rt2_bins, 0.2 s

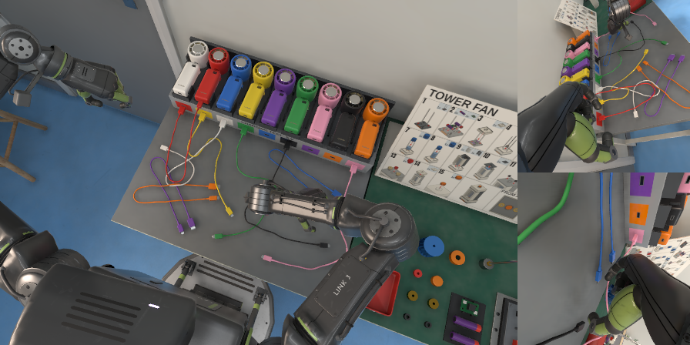R 391 -237 27, -31 -71 -63, 95 -26 -17, 39, tips 16 9 120, 15 82 117, 7 43 74, -10 40 66, -22 39 60. L 431 339 222, 0 0 -100, -27 96 0, 25, tips 16 -19 107, 16 -75 108, 7 -44 74, -10 -40 66, -21 -39 59. Base. Camera 167 -133 951, 30 10 -95, 35 -94 1

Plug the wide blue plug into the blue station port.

0 132 126 137 127 127 128 184 128 132 123 129 122 127 128 128 128 128 128 128 128 128 128 128 128 128 128 128 128 187 128 128 128 128 128 128 128 128 128 128 128 128 128 128 128 128 128 128
